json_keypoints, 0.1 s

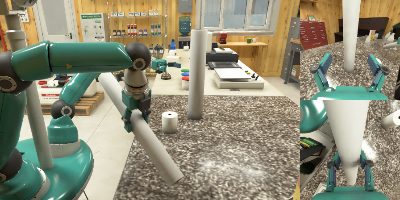R 462 -90 174, -10 32 -94, 74 65 14, 51. L 567 439 228, 72 -70 0, -70 -72 0, 96. Camera 584 -705 491, -12 93 -36, 99 11 -3
{"right": {"points": [474.5, -128.8, 287.2, 435.7, -113.1, 169.3, 488.2, -67.0, 179.3]}, "left": {"points": [480.8, 522.8, 227.3, 526.3, 397.5, 227.4, 607.2, 480.7, 227.8]}}

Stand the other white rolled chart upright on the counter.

{"right": {"points": [481.7, -134.3, 299.9, 439.8, -100.9, 188.3, 489.8, -66.9, 196.4]}, "left": {"points": [481.0, 522.6, 227.3, 526.5, 397.4, 227.3, 607.4, 480.5, 227.9]}}
